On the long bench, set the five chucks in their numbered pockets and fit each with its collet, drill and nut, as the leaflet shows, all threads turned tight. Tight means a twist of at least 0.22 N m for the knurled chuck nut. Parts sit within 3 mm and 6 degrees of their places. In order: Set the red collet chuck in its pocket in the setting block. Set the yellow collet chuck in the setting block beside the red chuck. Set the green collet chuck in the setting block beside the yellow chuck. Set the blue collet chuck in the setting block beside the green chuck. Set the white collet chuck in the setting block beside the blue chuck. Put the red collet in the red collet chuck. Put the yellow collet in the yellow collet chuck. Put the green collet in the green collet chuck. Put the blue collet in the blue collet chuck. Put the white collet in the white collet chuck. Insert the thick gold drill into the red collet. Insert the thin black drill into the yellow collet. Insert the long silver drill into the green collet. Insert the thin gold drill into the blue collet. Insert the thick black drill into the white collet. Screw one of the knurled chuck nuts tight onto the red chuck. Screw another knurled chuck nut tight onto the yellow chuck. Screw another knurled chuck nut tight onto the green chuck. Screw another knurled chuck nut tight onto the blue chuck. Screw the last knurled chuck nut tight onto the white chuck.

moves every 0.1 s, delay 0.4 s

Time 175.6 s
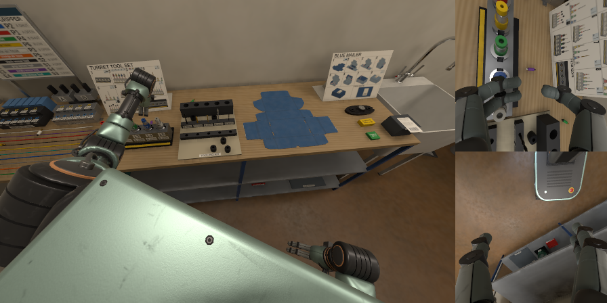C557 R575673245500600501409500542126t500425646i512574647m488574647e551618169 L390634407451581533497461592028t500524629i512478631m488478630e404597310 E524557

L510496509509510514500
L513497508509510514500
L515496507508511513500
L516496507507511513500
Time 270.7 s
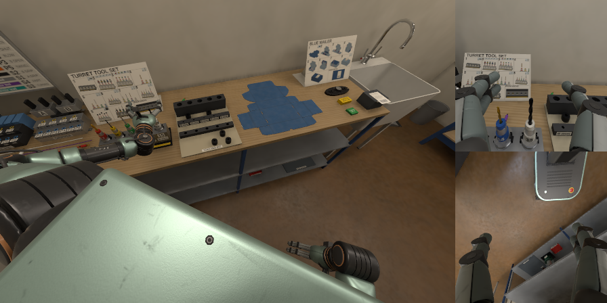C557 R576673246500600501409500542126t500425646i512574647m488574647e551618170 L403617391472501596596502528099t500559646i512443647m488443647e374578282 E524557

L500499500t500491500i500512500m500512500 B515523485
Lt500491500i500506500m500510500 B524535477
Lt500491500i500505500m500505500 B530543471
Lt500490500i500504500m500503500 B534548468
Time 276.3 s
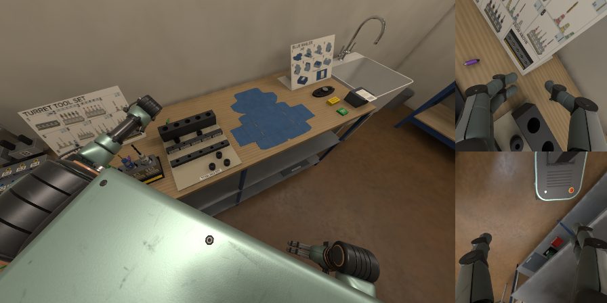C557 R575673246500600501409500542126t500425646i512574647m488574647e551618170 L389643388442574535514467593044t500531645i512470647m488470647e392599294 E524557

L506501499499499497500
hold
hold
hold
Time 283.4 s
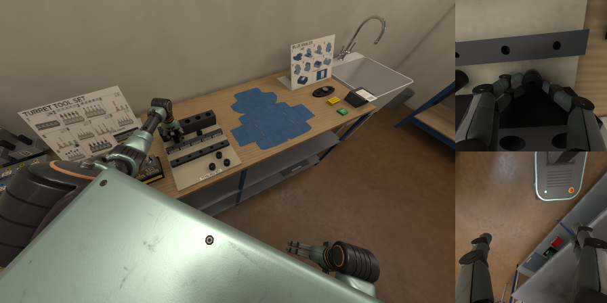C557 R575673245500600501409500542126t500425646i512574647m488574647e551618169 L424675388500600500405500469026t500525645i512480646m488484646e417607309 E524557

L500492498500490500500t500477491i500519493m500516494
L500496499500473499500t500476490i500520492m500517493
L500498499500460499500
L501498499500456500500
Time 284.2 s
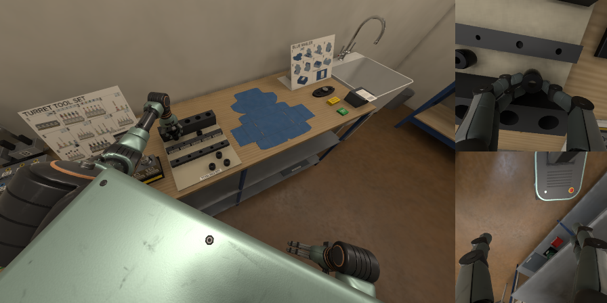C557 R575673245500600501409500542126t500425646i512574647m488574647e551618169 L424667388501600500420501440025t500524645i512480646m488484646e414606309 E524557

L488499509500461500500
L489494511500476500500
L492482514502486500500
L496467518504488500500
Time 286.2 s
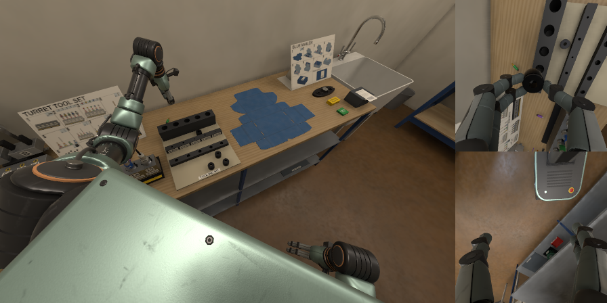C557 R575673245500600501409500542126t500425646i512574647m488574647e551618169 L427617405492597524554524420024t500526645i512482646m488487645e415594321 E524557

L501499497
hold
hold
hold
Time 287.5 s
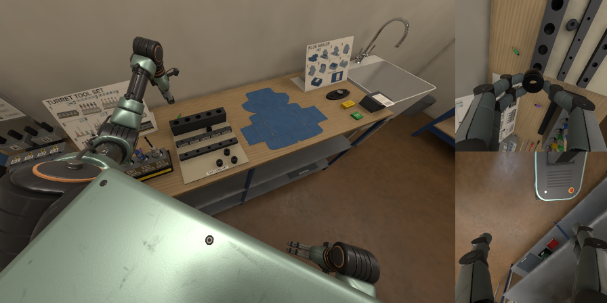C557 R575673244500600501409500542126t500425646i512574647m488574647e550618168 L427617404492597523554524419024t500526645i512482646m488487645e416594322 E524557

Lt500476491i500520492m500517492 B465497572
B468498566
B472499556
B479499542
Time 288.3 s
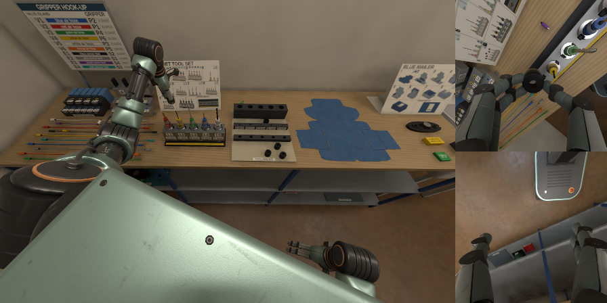C557 R576673246501600501409500542126t500425646i512574647m488574647e551618170 L428617405492597524554524419024t500526645i512482646m488487645e418594324 E524557

hold
hold
hold
hold
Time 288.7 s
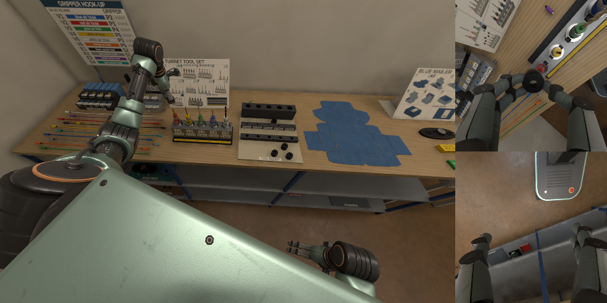C557 R575673246500600501409500542126t500425646i512574647m488574647e551618170 L428617405492597524554524419024t500526645i512482646m488487645e415594321 E524557

hold
hold
L500501499498500499500
L498504498495500498500
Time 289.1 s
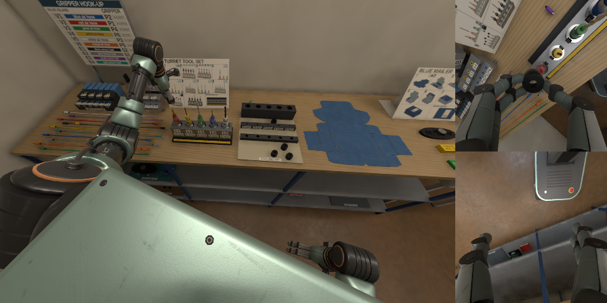C557 R575673245500600501409500542126t500425646i512574647m488574647e551618169 L428617404492597523554524419024t500526645i512482646m488487645e415594320 E524557

L496508498491500497500
L496511498488500496500
L496512498488500496500
L497510498490500497500
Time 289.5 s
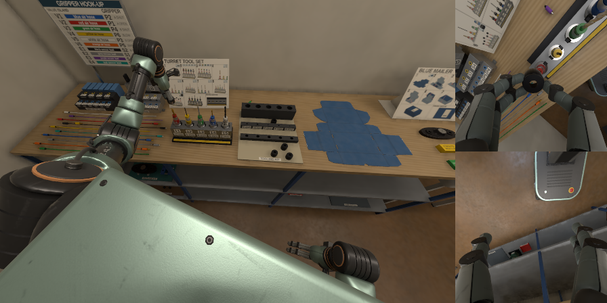C557 R575673245500600501409500542126t500425646i512574647m488574647e551618169 L427618404493597521554522419024t500526645i512482646m488487645e415594321 E524557

L498506498493500498500
L499502498496500499500
hold
L500499498
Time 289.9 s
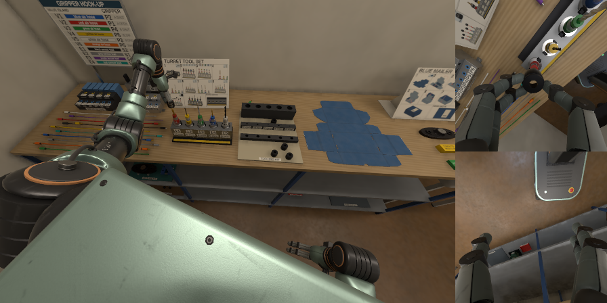C557 R575673245500600501409500542126t500425646i512574647m488574647e551618169 L426623404498600505555505417024t500526645i512482646m488487645e419591325 E524557

hold
hold
hold
hold
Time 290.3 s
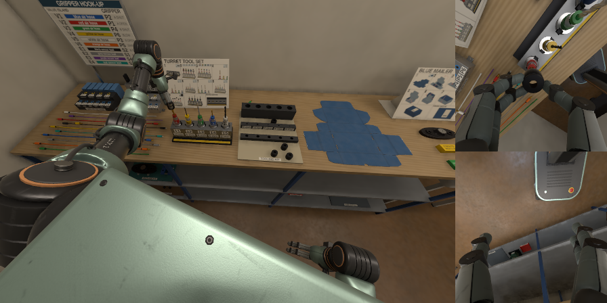C557 R575673245500600501409500542126t500425646i512574647m488574647e551618169 L425625403500600500555500416024t500526645i512482646m488487645e422588327 E524557

hold
L500503498
L499510499
L500521499
L500529499
L501530498
L501525498
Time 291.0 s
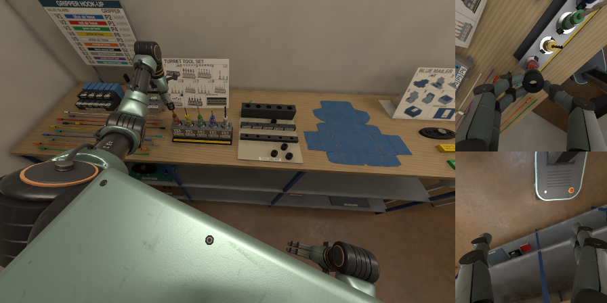C557 R575673245500600501409500542126t500425646i512574647m488574647e551618169 L425626403500600500555500417024t500526645i512482646m488487645e421589327 E524557

L501516499
L500509498
L500503498
hold
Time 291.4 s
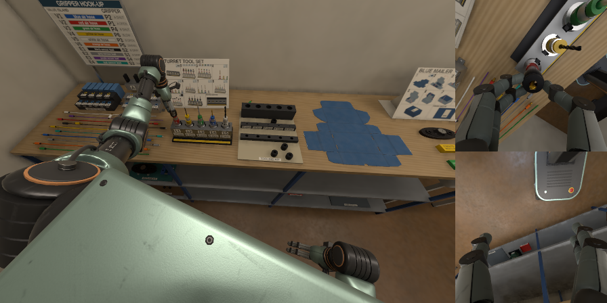C557 R575673245500600501409500542126t500425646i512574647m488574647e551618169 L425638403500600500555500417024t500526645i512482646m488487645e422592325 E524557

L500499498500499500500
hold
hold
L500499499500514500500
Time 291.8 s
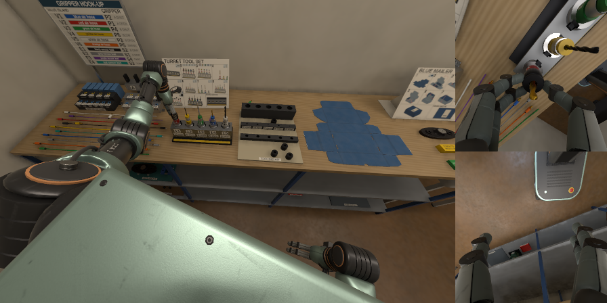C557 R575673245500600501409500542126t500425646i512574647m488574647e551618169 L425642404500600500555500417024t500526645i512482646m488487645e423593324 E524557

L500499500500529500500
L501499500500535500500
L501499500501535500500
L501499500501535500500
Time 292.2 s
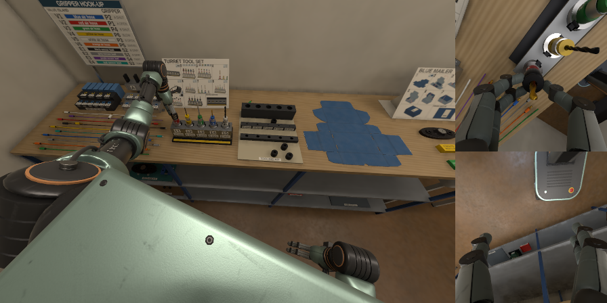C557 R575673245500600501409500542126t500425646i512574647m488574647e551618169 L425642404500600500554500416024t500526645i512482646m488487645e423593324 E524557

L501499500500535500500
L501499500500535500500
L501499500500535500500
L501499500501535500500
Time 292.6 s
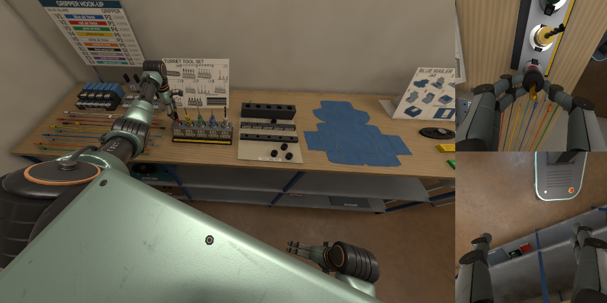C557 R575673245500600501409500542126t500425646i512574647m488574647e551618169 L425642404500600500507500400024t500526645i512482646m488487645e423593325 E524557

L501499500501535500500
L501499500501535500500
L501499500500535500500
L501499500500535500500
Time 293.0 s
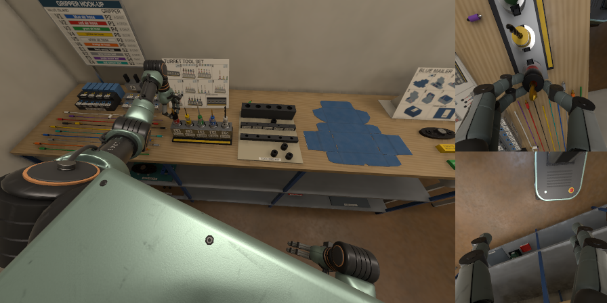C557 R575673245500600501409500542126t500425646i512574647m488574647e551618169 L426642405500600500458500409024t500526645i512482646m488487645e424592326 E524557

L501499500500535500500
L501499499501535500500
L502499499501535500500
L501499499501536500500
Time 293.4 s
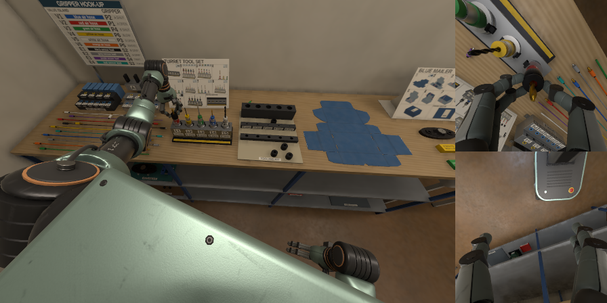C557 R575673245500600501409500542126t500425646i512574647m488574647e551618169 L426642405500600500419500441024t500526645i512482646m488487645e425592326 E524557

L501499499500536500500
L501499498500535500500
L502499498500535500500
L501499498500535500500
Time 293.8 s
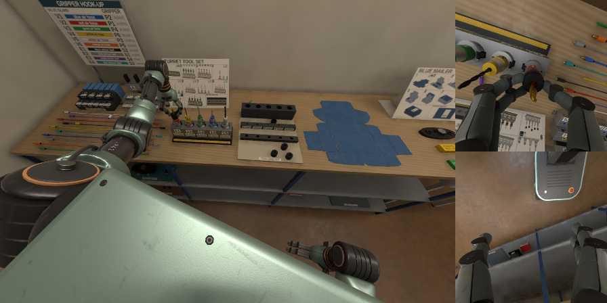C557 R575673245500600501409500542126t500425646i512574647m488574647e551618169 L427642405500600500401500489024t500526645i512482646m488487645e425592326 E524557

L501499498500535500500
L501499498501536500500
L501499498501535500500
L501499498500534500500t500476492i500521491
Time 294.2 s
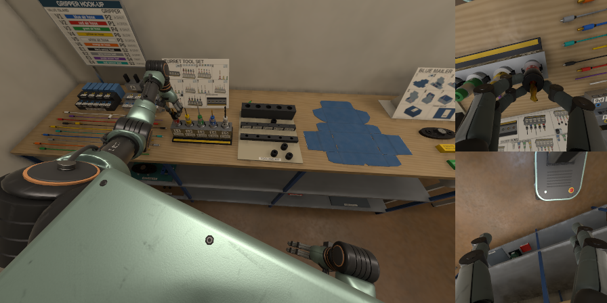C557 R575673245500600501409500542126t500425646i512574647m488574647e551618169 L427642405500600500408500538024t500526645i512482646m488487645e425593326 E524557

L500499498500535500500
L500499498500536500500
L500499498500533500500
L500499498500521500500
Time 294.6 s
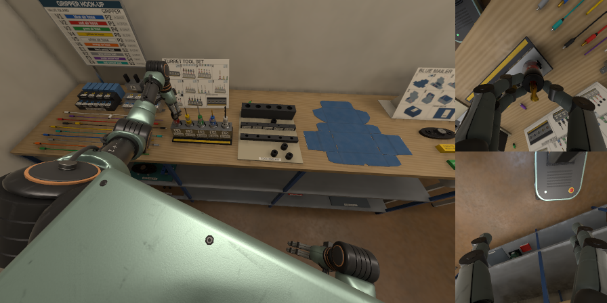C557 R575673246500600501409500542126t500425646i512574647m488574647e551618170 L428642404500600500438500578024t500526645i512482646m488487645e425593325 E524557

hold
hold
hold
Lt500488496i500511496m500509496
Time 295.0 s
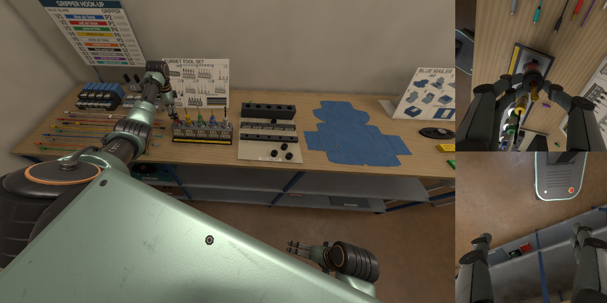C557 R575673246500600501409500542126t500425646i512574647m488574647e551618169 L428642404500600500481500598024t500526645i512482646m488487645e424594325 E524557

Lt500499500i500501500m500501500
L501500499500499500500t500501500i500499500m500499500
L501500500500496500500t500503500i500498500m500498500
L500500500500483500500t500504500i500497500m500497500
L499499501500468500500t500504500m500497500
L498499500500457500500t500501500i500498500
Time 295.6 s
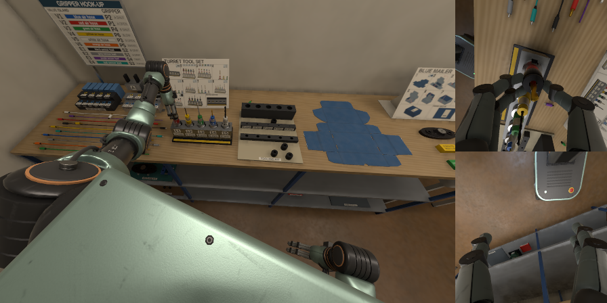C557 R575673246500600501409500542126t500425646i512574647m488574647e551618169 L428642404500600500484500599026t500526645i512481646m488486646e424594325 E524557

L498498500500451500500t500497500
L498498499500448500500t500497500m500500499
L498498498500446500500
L499499498500446500500
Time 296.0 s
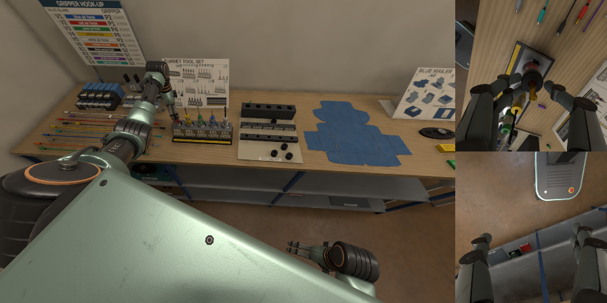C557 R575673245500600501409500542126t500425646i512574647m488574647e551618169 L428643404500600500461500592034t500530645i512477646m488482646e424593325 E524557

L499499498500446500500
L500499497500446500500m500502500
L500498497500446500500
L500499498500445500500
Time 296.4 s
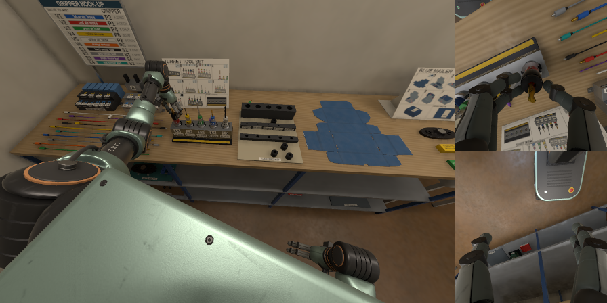C557 R575673245500600501409500542126t500425646i512574647m488574647e551618169 L427643404500600500409500542033t500528645i512476646m488480646e424593325 E524557

L500499498500445500500m500503499
L500499499500445500500
L500499499500445500500m500504499
L501498499500446500500
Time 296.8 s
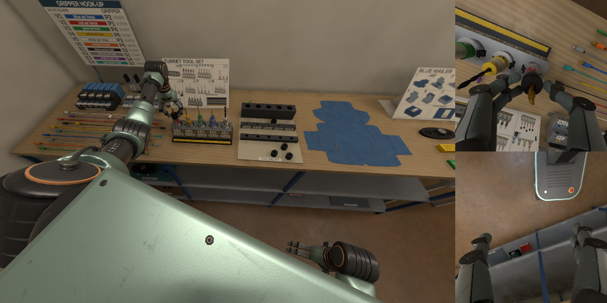C557 R575673245500600501409500542126t500425646i512574647m488574647e551618169 L427642404500600500406500465033t500528645i512476646m488480646e424593324 E524557

L501498498500446500500
L500499498500445500500m500504499
L500499498500445500500
L500498499500445500500
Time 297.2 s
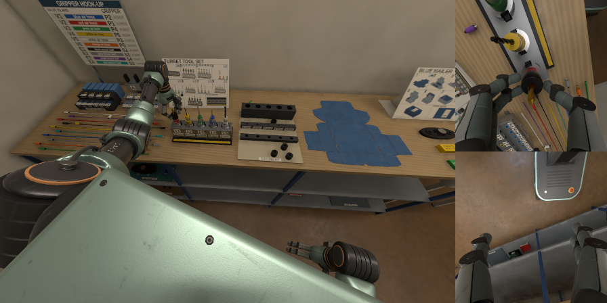C557 R575673245500600501409500542126t500425646i512574647m488574647e551618169 L426643404500600500459500409033t500528645i512476646m488480646e424593325 E524557

L500498499500445500500m500505499
L501498498500446500500
L501498498500446500500
L501498499501446500500m500505498
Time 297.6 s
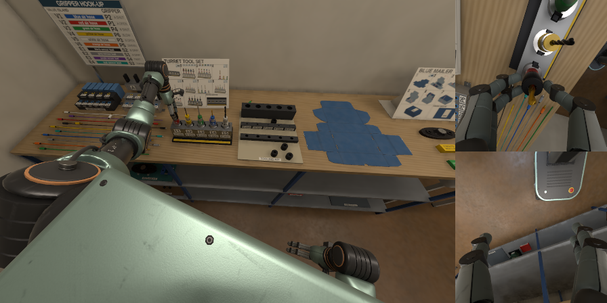C557 R575673245500600501409500542126t500425646i512574647m488574647e551618169 L427643404500600500536500407033t500528645i512476646m488480646e424593325 E524557

L501499499501444500500
L501499498500445500500
L501499498500445500500m500505498
L501499498500445500500
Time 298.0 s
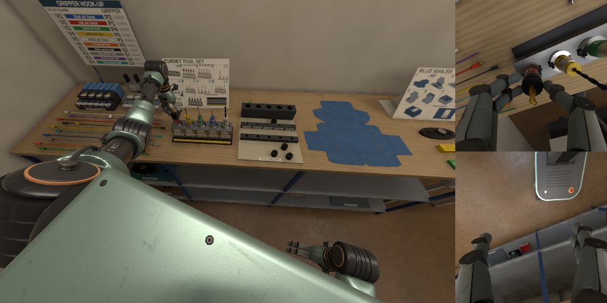C557 R575673245500600501409500542126t500425646i512574647m488574647e551618169 L426643404500600500591500459033t500528645i512476646m488481646e424593325 E524557

L501499499500445500500t500499499m500506498
L501498499500445500500
L501498499500450500500t500498500
L501499499500467500500t500498500
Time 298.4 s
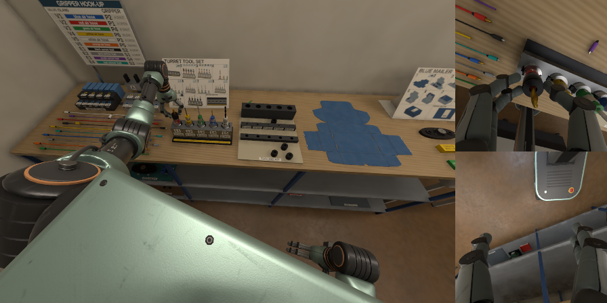C557 R575673245500600501409500542126t500425646i512574647m488574647e551618169 L426643404500600500593500537033t500529645i512476646m488481645e424593325 E524557

L501499499500488500500m500506499
hold
L501499500501500500500
Lm500507499
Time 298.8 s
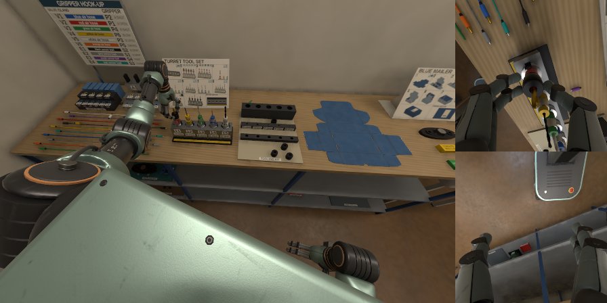C557 R575673246500600501409500542126t500425646i512574647m488574647e551618169 L426643404500600500540500592033t500529645i512476646m488481645e424593325 E524557

hold
Lt500499500i500504500m500501500
Lt500501500m500499500
Li500504500m500498500
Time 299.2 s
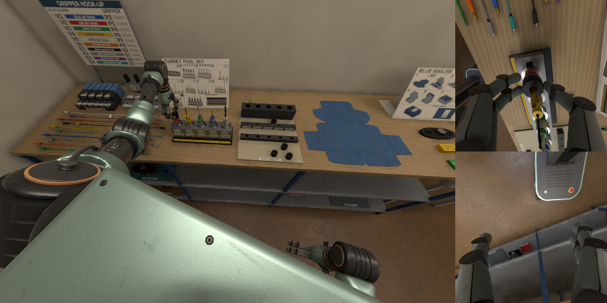C557 R575673246500600501409500542126t500425646i512574647m488574647e551618169 L426643404500600500530500595033t500528645i512476646m488481646e424593325 E524557

Li500504500
Li500505500m500500501
Lt500491498i500506498m500507498
Lt500481494i500513495m500515495
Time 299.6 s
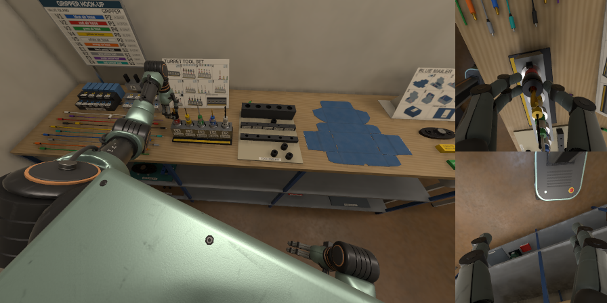C557 R575673246500600501409500542126t500425646i512574647m488574647e551618170 L426643404500600500530500595032t500528645i512478646m488479646e424593325 E524557

Lt500475490i500518492m500520492
L501498499500504500500t500482493i500515494m500516494
L501498499500523500500t500480493i500517494m500519494
L501498499500544500500t500478492i500518493m500520493
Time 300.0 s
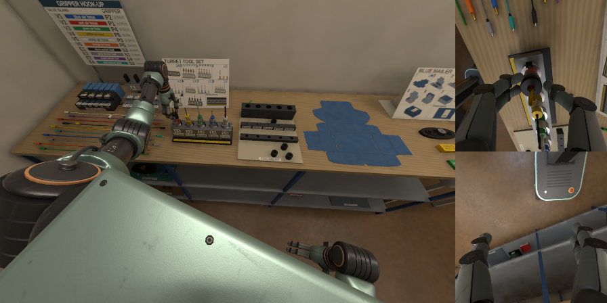C557 R575673245500600501409500542126t500425646i512574647m488574647e551618169 L426643404500600500530500595031t500527645i512481647m488478647e424593325 E524557

L501498499500555500500
L501498499500558500500
L501498499501559500500t500478491i500518493
L501498498501558500500
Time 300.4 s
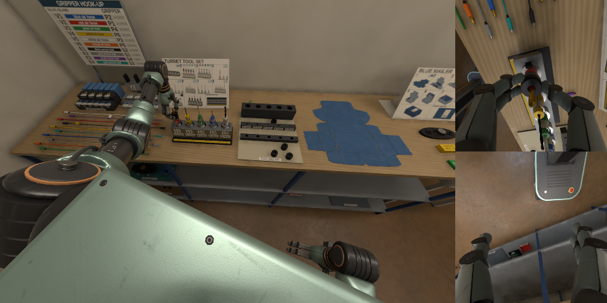C557 R575673245500600501409500542126t500425646i512574647m488574647e551618169 L426643404500600500542500591026t500524644i512482646m488479646e424593325 E524557

L501498498500557500500
L501498498500557500500
L501498498500556500500
L500498498501558500500
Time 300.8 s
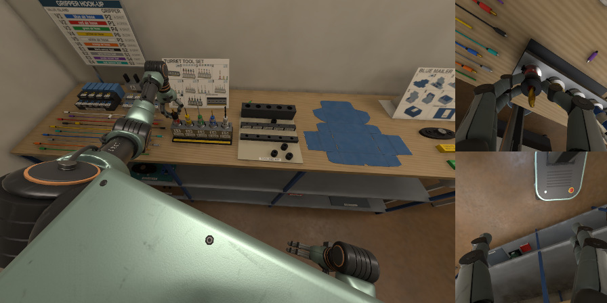C557 R575673245500600501409500542126t500425646i512574647m488574647e551618169 L426643404500600500595500531026t500524644i512482646m488479646e424593325 E524557

L500498498501557500500
L499498498500558500500
L500498498500557500500
L500498498500558500500
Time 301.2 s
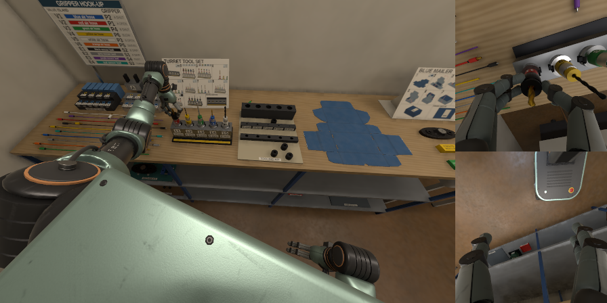C557 R575673245500600501409500542126t500425646i512574647m488574647e551618169 L427643404500600500587500451026t500524644i512482646m488479646e424593325 E524557

L500498498501557500500
L499498498501557500500
L499498498501558500500
L500498499500557500500
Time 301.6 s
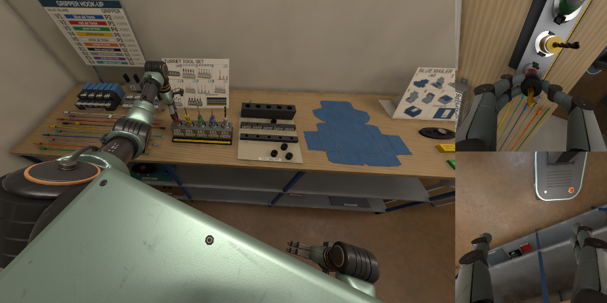C557 R575673245500600501409500542126t500425646i512574647m488574647e551618169 L427643404501600500523500403026t500524644i512483646m488479646e424593325 E524557

L500498499500558500500
L500499499500558500500
L500499499501557500500
L500499499501558500500
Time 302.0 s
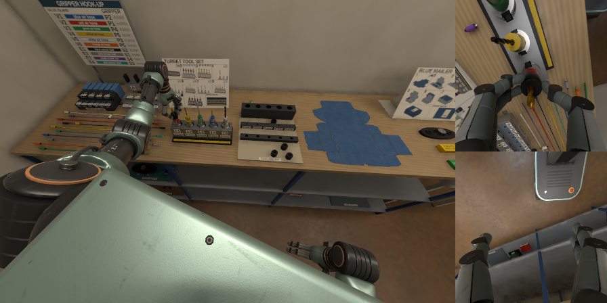C557 R575673245500600501409500542126t500425646i512574647m488574647e551618169 L427643404500600500444500417026t500524644i512483646m488479646e423594324 E524557

L500499499500558500500
L500499500500558500500
L500498500501558500500
L500498500501558500500
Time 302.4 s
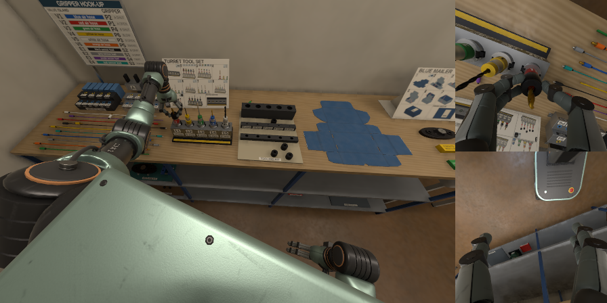C557 R575673245500600501409500542126t500425646i512574647m488574647e551618169 L426643404501600500401500486026t500524644i512483646m488479646e423594325 E524557

L500499499501558500500
L501499499500554500500
L501498499500534501500
L501498500
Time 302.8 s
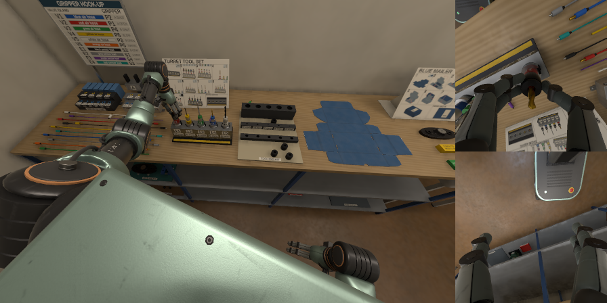C557 R575673245500600501409500542126t500425646i512574647m488574647e551618169 L426643404501600500423501563026t500524644i512483646m488479646e424593325 E524557

L501498500501502500500
L501498499
hold
hold
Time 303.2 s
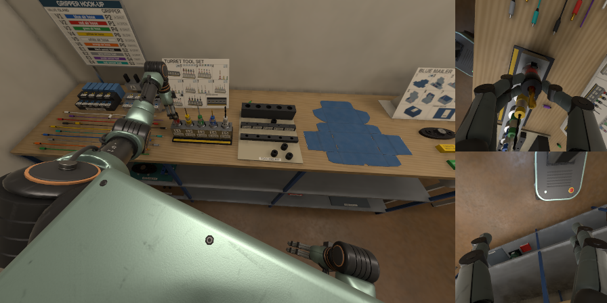C557 R575673245500600501409500542126t500425646i512574647m488574647e551618169 L426643404500600499483501598026t500524644i512483646m488479646e424593325 E524557

Lt500487496i500510497m500512496
Lt500499500i500501500m500501500
L500498499500499500500t500501500i500499500m500499500
L501499499500495500500t500502500i500498500m500498500
L501499499500477500500t500503500i500498500m500497500
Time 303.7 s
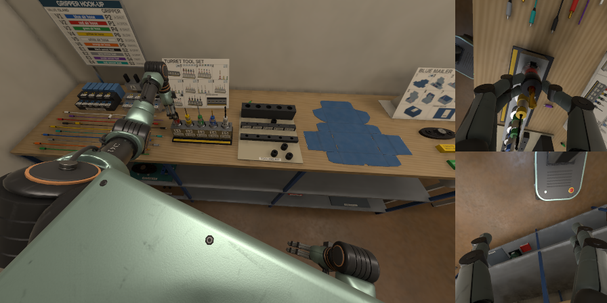C557 R575673245500600501409500542126t500425646i512574647m488574647e551618169 L426643404500600500484500599026t500524644i512482646m488479646e424593325 E524557

L501499499500457500500
L500499498500446500500t500500499i500500499
L501499498500443500500t500498500i500500499
L501498498500443500500t500498500
L501498499500443500500
